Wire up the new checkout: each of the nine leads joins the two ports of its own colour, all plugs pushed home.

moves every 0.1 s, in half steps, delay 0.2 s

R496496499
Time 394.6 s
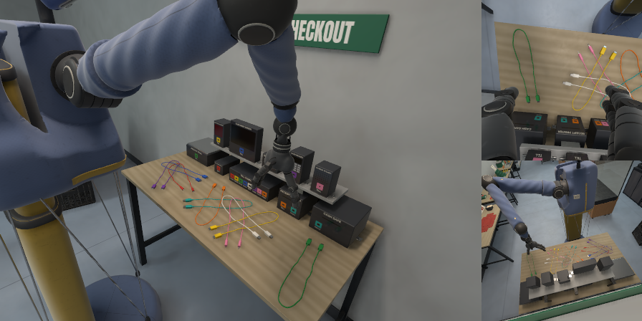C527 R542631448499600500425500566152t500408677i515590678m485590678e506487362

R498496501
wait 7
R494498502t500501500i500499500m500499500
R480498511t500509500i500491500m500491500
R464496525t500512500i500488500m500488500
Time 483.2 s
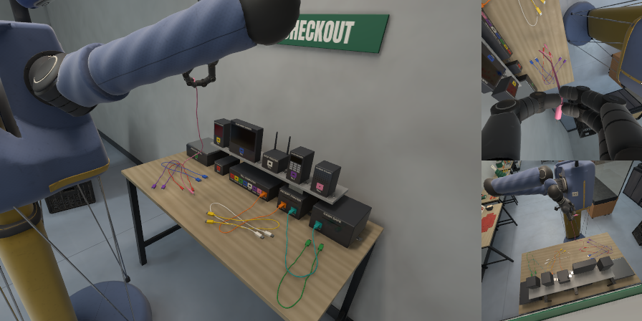C527 R461554511461588526415477453000t500488659i515505660m485510661e511495377

R560558427500520494500e481592411
R565568430499522492500
R563582447495524491500
R558596470489524493500
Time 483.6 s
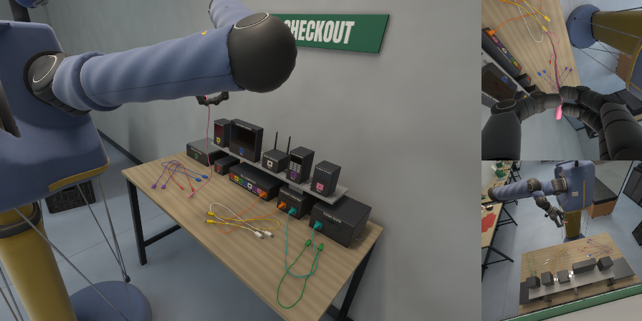C527 R475567495467589532409479463000t500488659i515505660m485510661e507514358

R551606496485522492500
R544610513482522491500e516502530
R540612525482522491500e523490545
R537612530482522491500
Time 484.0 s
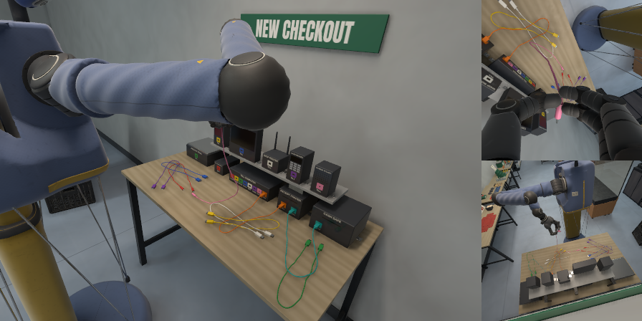C527 R488589490475592530404481480000t500488659i515505660m485510661e509519358

R535612530482522491500
R534612533483522493500e535494579
R535610535485524492500e533494586
R533610535484524491500
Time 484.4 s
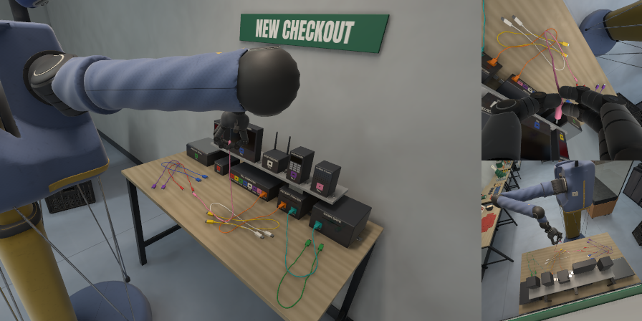C527 R497614495484597520401484498000t500488659i515505660m485510661e516517374

R533612535484522489500
R534610537485522488500e531520606
R534612537486524490500e527522607
R534612537486524490500e524532610
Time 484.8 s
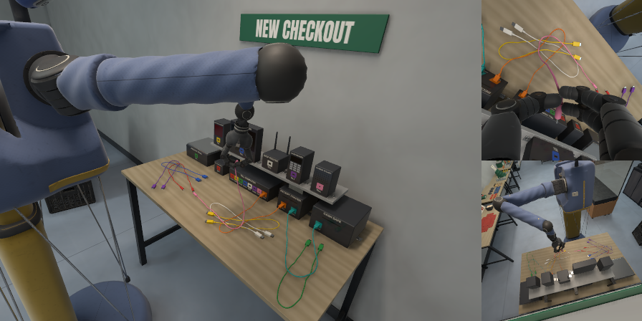C527 R505639503491599510402490516000t500488659i515505660m485510661e523518396

R534610537491522491500e518542599
R535610537493522492500e514548586
R535604535496522495500e510556573
R530590534499522496500e506556557
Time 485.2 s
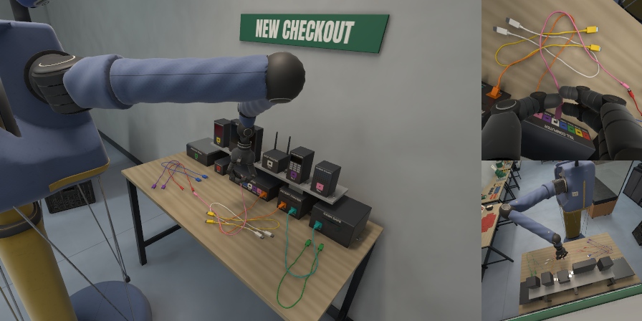C527 R513664510498600501406498533000t500488659i515505660m485510661e527525418

R530572532501524497500e504562537
R525554532503524497500e502574518
R518536523502522493500e500562513
R512522517497522486500
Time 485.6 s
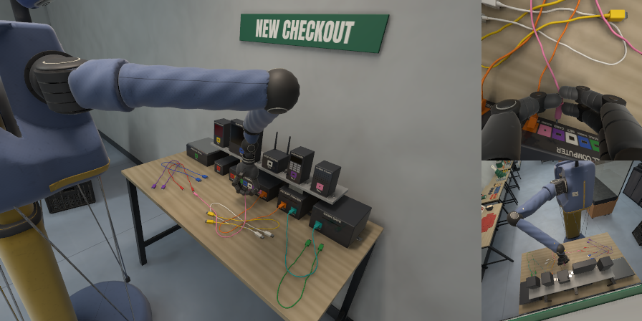C527 R520683517499600499413500549000t500488659i515505660m485510661e528538427

R505512515494522483500
R503504514494522483500
R503500509496516489500t500504498i500497499m500496498
R505498509498506494500t500503498i500498499m500497498
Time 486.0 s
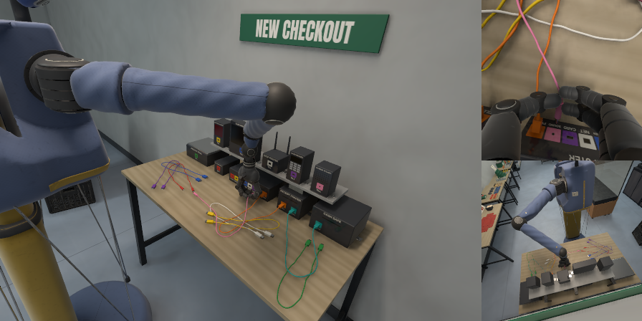C527 R523688520508600496422509562000t500488659i515505660m485510661e527543435

R504498505
hold
R498496501
hold
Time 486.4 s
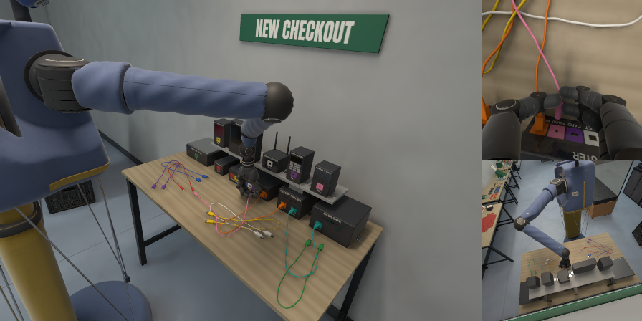C527 R525688522511599494426512566000t500488659i515505660m485511661e527543437

hold
hold
hold
R499496498
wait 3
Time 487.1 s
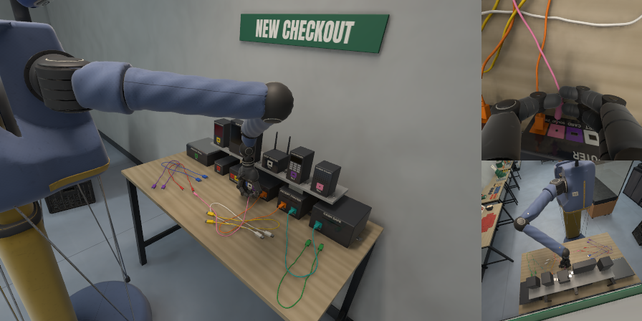C527 R525688522511599494426512566000t500488659i515505660m485511661e527543437

R503492509498496501500
R510490516495494504500
R511494515
R508502510
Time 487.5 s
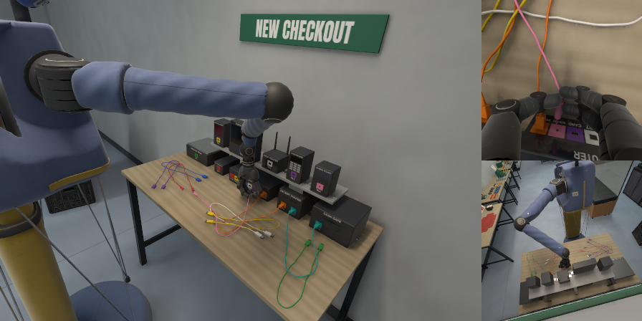C527 R526687523511599494424512564000t500488659i515505660m485511661e527543439

R506504506
R506502506
R504500505500498500500
R499496504
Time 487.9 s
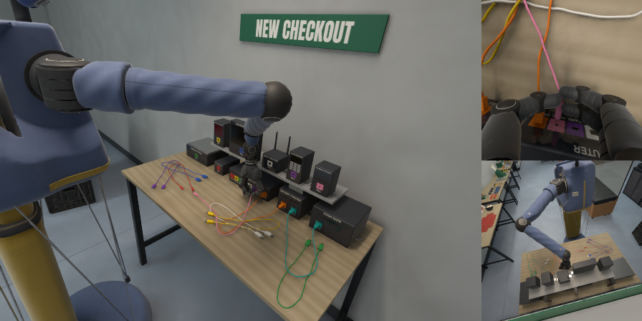C527 R528688525510599492424512564000t500488659i515505660m485511661e527544441

R499496503
R499496503
hold
hold
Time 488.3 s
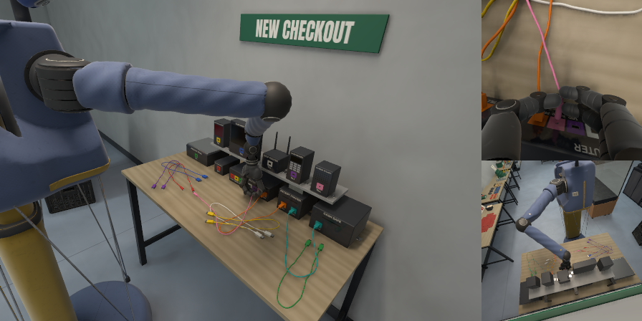C527 R529689526510599492423512563000t500488659i515505660m485511661e527544442

hold
R501494504t500505497i500497498m500496498
R504494507t500506496i500496497m500494497
R507494508
R508494510t500507495i500495497
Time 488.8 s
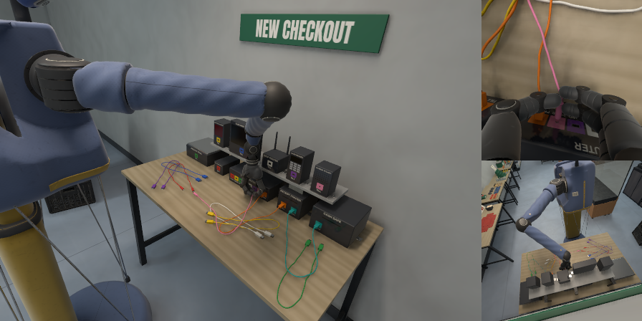C527 R529688527510599492423512563000t500488659i515504660m485511661e527544442

R506494511t500509495i500494497m500492496
R508494512t500510494i500493496m500491495
R511494513t500511494i500493496m500490495
R509494514t500512492i500492495m500489494e498494513
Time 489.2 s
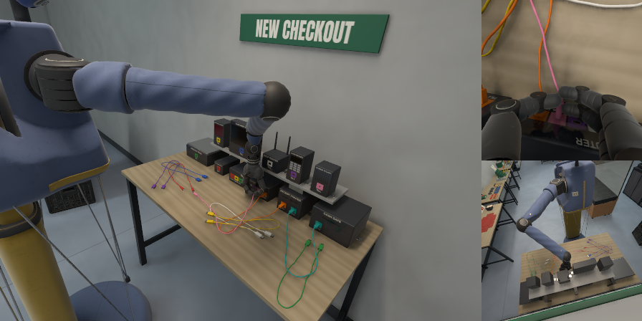C527 R531688528509599492423512563000t500488659i515504659m485511661e526544444

R508492512i500491495e499494509
Rt500512492
R508494512m500488494
hold
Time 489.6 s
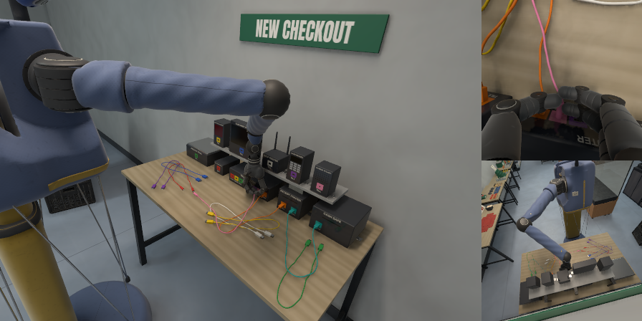C527 R531688528509599492423512563000t500489659i515503659m485511661e526543445

hold
R506494511t500510493i500495496m500491494
R503494508t500497498i500508499m500502497
R499494504t500485500i500522501m500515499
R495492504t500479502i500521501m500516500
R494488502t500478502i500521501m500518501
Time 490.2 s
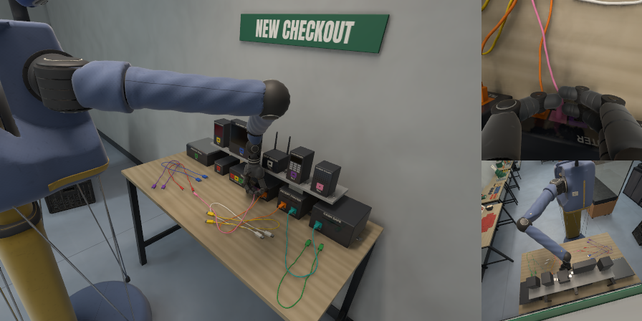C527 R531688528510599492423512563000t500487658i515506659m485512659e526543445

R495488497t500483502m500510500
R493484492t500488501m500505500
R488474489501498502500t500494501
R478462480504488505500t500503499
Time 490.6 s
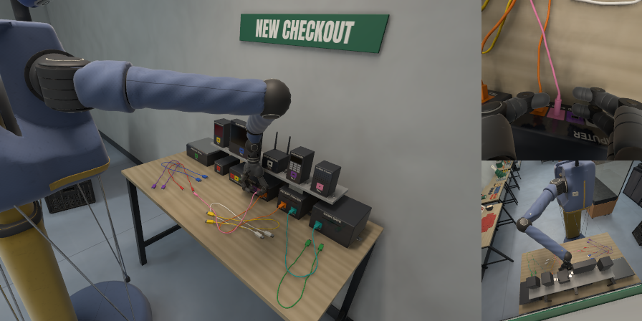C527 R531686529510599492423513563043t500464660i515529660m485530660e527542444

R468452473506478511500t500506498
R448448471509474514500t500506499
R427452476509470514500
R404466492505456509500t500502500e499482479
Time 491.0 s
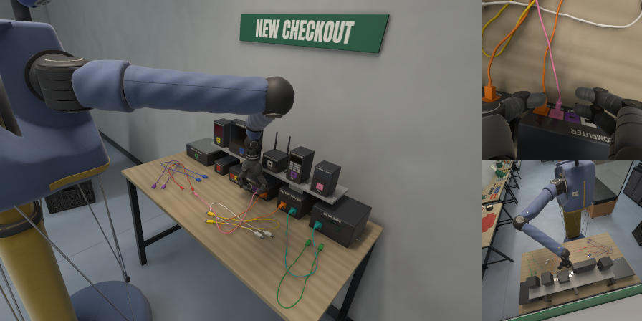C527 R526678524505600496416506555043t500465659i515531660m485530660e528538431

R390482512501442504500e499482523
R385492522498430501500e498488551
R382494525498422501500
R381500523498420501500
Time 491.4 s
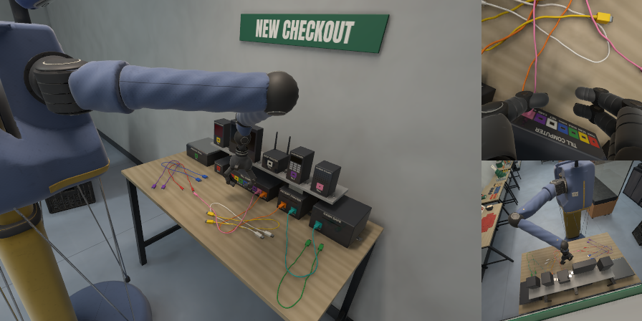C527 R505672523501600501402501521040t500468659i515531660m485530660e527533433

R383498522498420501500
R384498524498420501500e489496582
R382498527499420503500e486496585
R382496527501420502500e481496589
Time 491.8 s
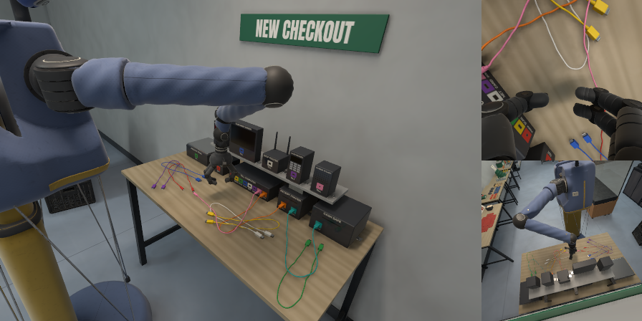C527 R480672528501600500408501462040t500468659i515531660m485531660e526532450

R382498525500420500500e478500592
R384498524500420500500e473502596
R386498524498420501500e466502600
R386500524498420501500e459504604
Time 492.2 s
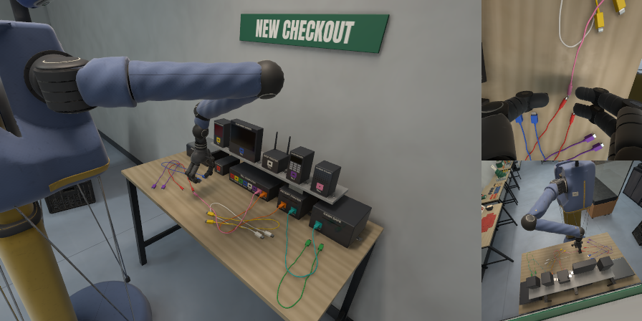C527 R455673533501600500446501416040t500468659i515531660m485531660e520532472

R384504524500420500500e455508604
R384510524501420502500e448516604
R391524520498422501500e446522598
R408538516500422500500e448534585
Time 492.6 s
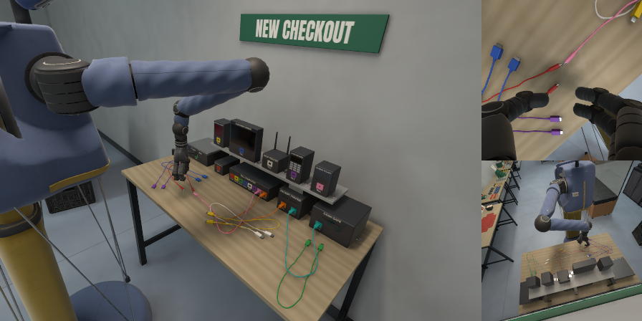C527 R430673538501600500505500400040t500468659i515531660m485531660e509533497

R426548512500420500500
R448548507501420502500
R464536506501420502500
R475526502500420500500e480506528
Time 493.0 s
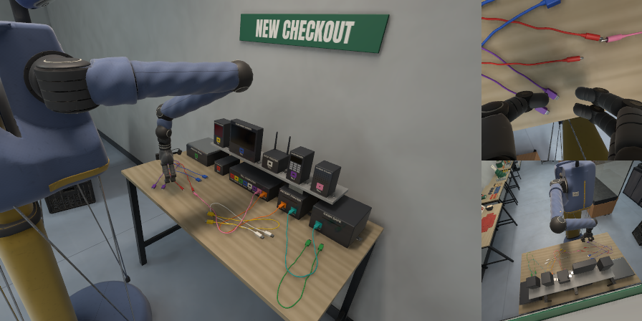C527 R412682541501600500561499420040t500468659i515531660m485530660e497540513

R482516502500422500500e481490525
R490506501500428500500
R494502500500438500500
R497500499500462500500
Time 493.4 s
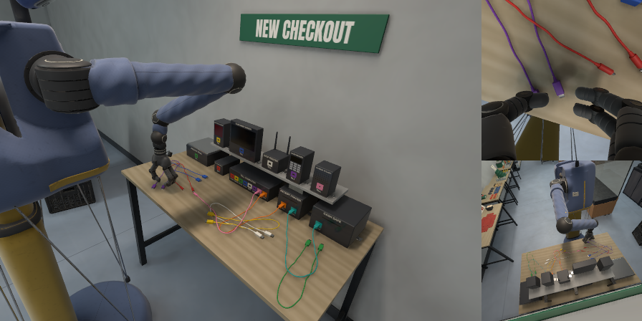C527 R407688542500600500595500468040t500468659i515531660m485531660e492539519

hold
hold
hold
R499506517500496500500t500504500i500496500m500496500
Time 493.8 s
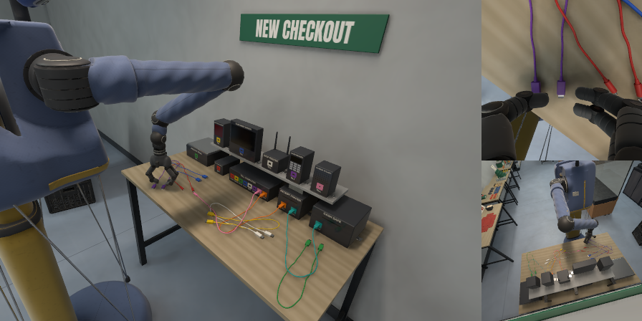C527 R407688542500600500600500491040t500468659i515531660m485531660e492538520

R501514535500492500500t500508500i500493500m500493500
R502518544500492500500t500505498i500496499m500496499
R501516540502494499500t500501500i500498500m500498500
R501518523502496499500t500501500i500496500m500495500
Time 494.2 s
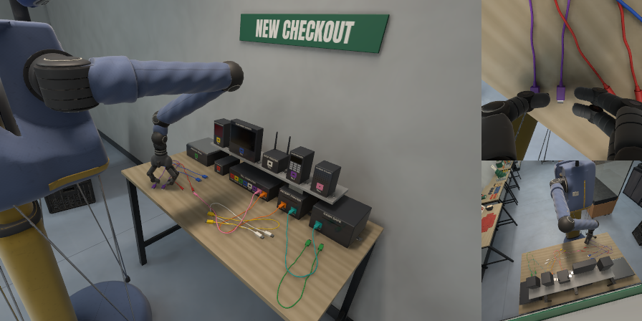C527 R408691547500600500600500495031t500473659i515527660m485526660e490540522

R501520508m500496501
R498518501t500503500i500496500m500496500
R496514501t500504500i500497500m500497500
R496510501t500504500m500498500
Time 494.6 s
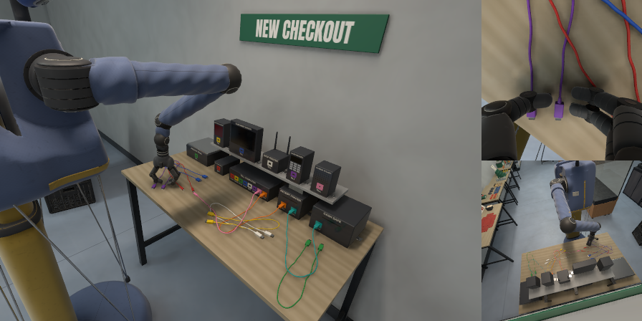C527 R408695551500600500600500497026t500474658i515523660m485522660e489543522

R498504501t500506497i500494498m500494498e509520489
R497500499t500501500i500499500m500499500e512520485
Rt500501500i500499500m500498500
Rt500499501i500502501m500503501
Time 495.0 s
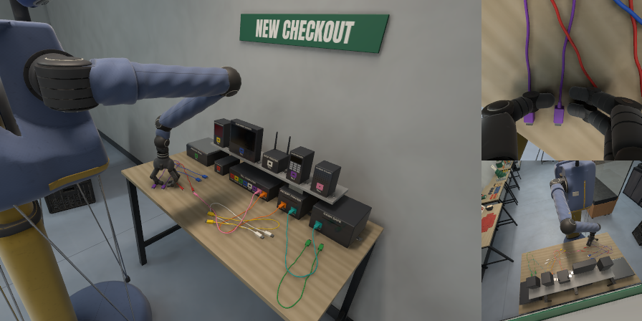C527 R408697552500600500600500497016t500479657i515519659m485518659e490547521

Rt500499501m500502501
Rt500503501i500497501m500497501
R499500496t500505501i500496501
R498500494i500495500m500496500
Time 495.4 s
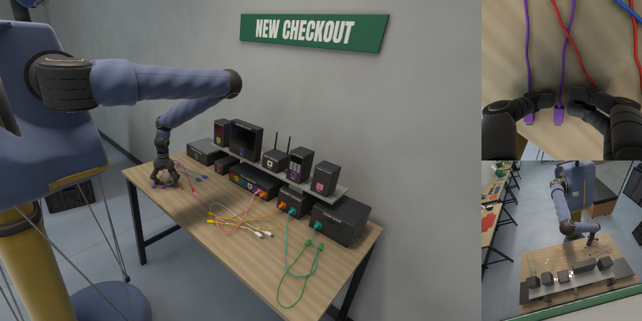C527 R408697551500600500600500497017t500479658i515520660m485519659e490547521

R498500494t500504500i500495500m500495500
Rt500503500i500495500m500495500
Rt500503500i500495500
Rt500498500i500495500m500501500
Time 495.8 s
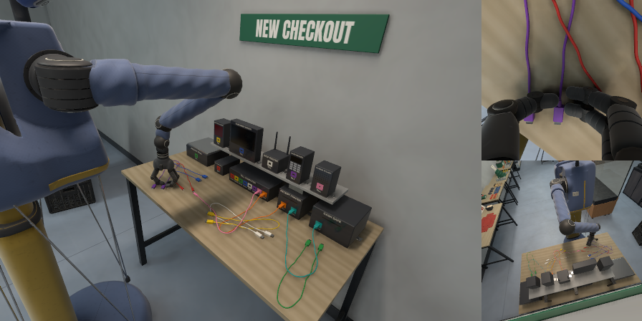C527 R408697551500600500600500497007t500484658i515514660m485514660e491547521

Ri500495500
Ri500495500
Ri500495500
Ri500495500
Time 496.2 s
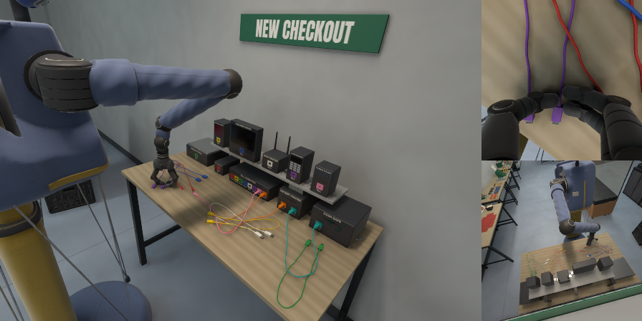C527 R408697551500600500600500497005t500484658i515508660m485514660e491547521

Rt500502500i500500499m500499500
Rt500505498i500499498m500497499
Rt500506498i500498498m500496499
hold
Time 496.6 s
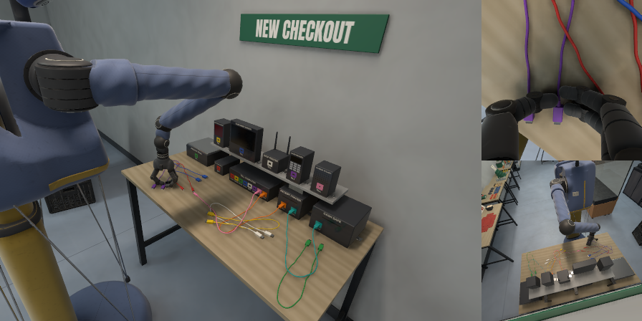C527 R408697551500600500600500497003t500483658i515505660m485514660e491547521

R497494499m500496499
R497486499t500504498
R497480499
R498476501t500503499m500497499
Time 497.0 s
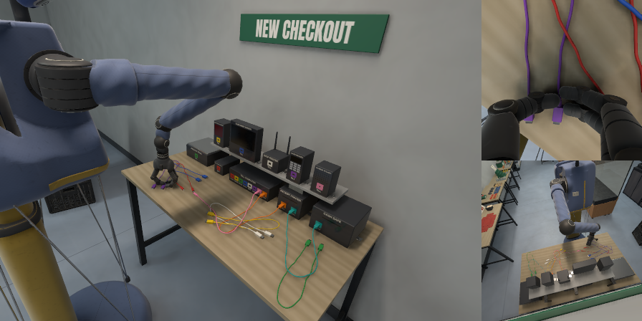C527 R408697550500600500600500497001t500486658i515505659m485513660e491546521

R496474501t500502499i500499500m500498499
R496474501
R496484499t500502499
R497494499
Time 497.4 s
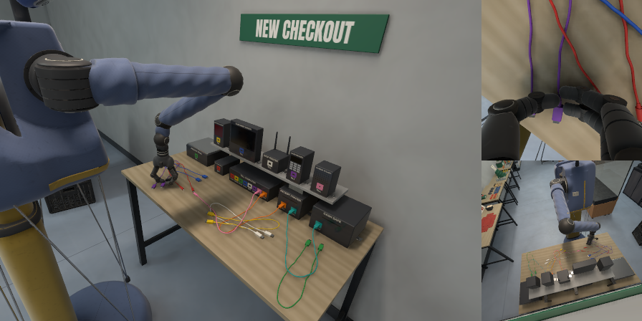C527 R408692550500600501600500497001t500485658i515505660m485513660e491542520

hold
hold
hold
hold
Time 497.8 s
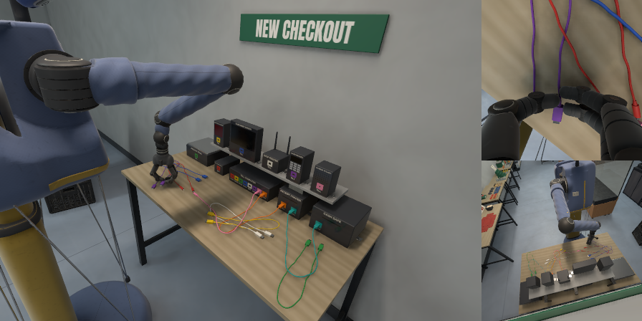C527 R408691550500600500600500497001t500485658i515505660m485513660e491542520

R498498501
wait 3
R497478511500512500500
R497456524500524500500
R497434535500532500500
R496418544498538501500e498448501
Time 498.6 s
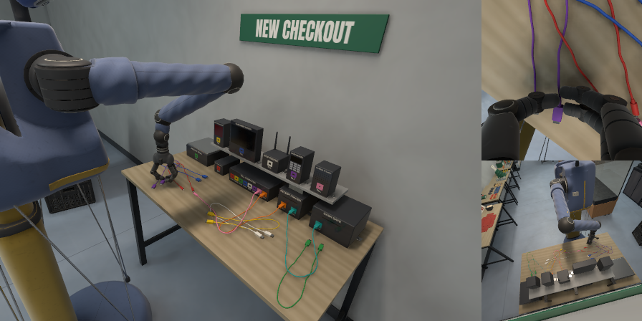C527 R408686553500600501599500488001t500485658i515505660m485513660e492539520

R496402552498540501500e494434502
R496392558500540500500t500503499i500498499m500497499e494430500
R498388558505540503500e509434482
R500386557509540508500t500504498i500497498m500496498e520440466
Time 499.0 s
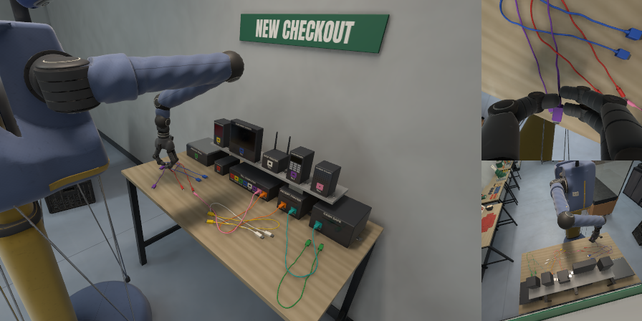C527 R408666564499600500592501460001t500485658i515505660m485513660e491526520

R499386553512540511500e526446458
R498384551513540513500t500505497i500496498m500495498e525450456
R498384549511538513500e523454456
R496382546510538516500e524458452
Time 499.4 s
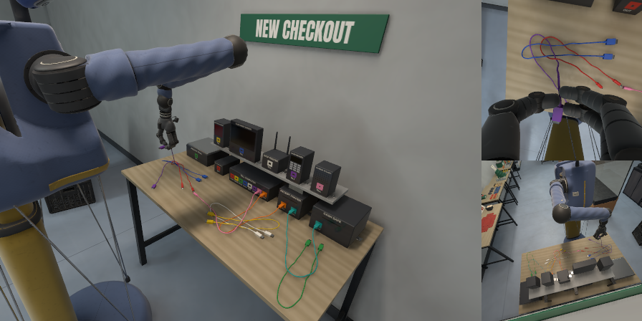C527 R408642576494599509575511435000t500486658i515505660m485513660e495513513

R498380539510538516500e528460446
R499378534510538518500e526460445
R496378527508538518500
R497378522508538518500
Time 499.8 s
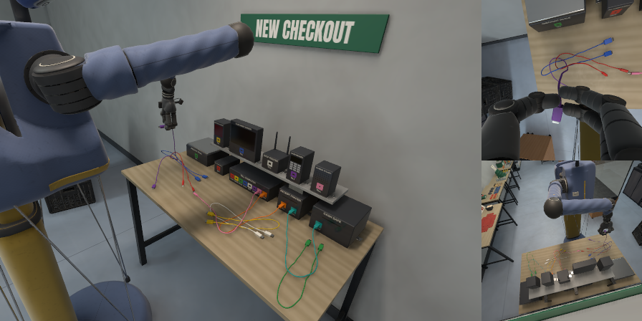C527 R408616585486597519551524417000t500486658i515504660m485512660e499502503

R498374520509538520500
R499374515508536523500e524472439
R497376511506536523500e519470443
R497372511506536523500e519472443
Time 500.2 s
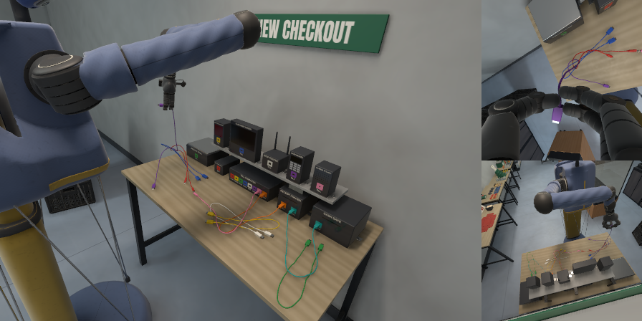C527 R408589590479593530522534409000t500486658i515504660m485512660e504495491

R497374509506536525500e516478446
R497376509504534526500e516482448
R498384507503534527500e514486453
R498390507500534525500
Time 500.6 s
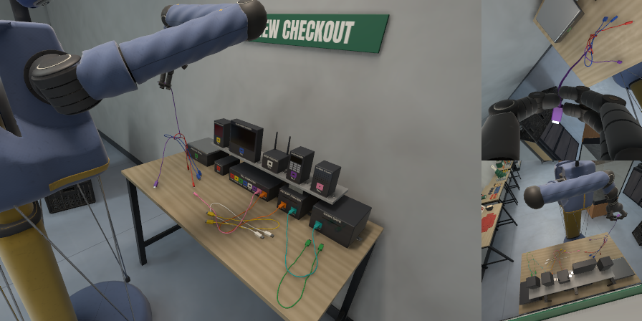C527 R408562592472587540490538408000t500486658i515504660m485512660e507488480

R496404506497532522500
R493418504492532520500
R496428506489534518500
R495440504487532519500
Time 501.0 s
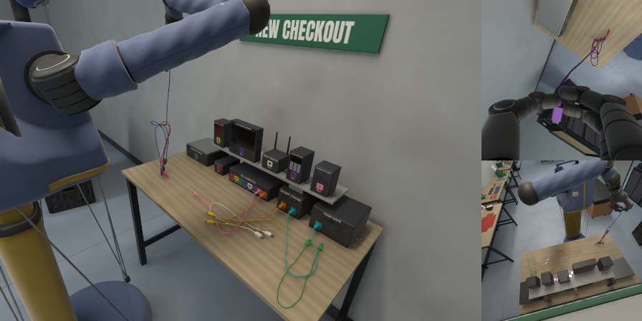C527 R408541593468583545461532414000t500486658i515504660m485512660e507483475

R495448504487532519500e494484496
R496454501487532517500
R496456501487532517500
R494460502489532516500
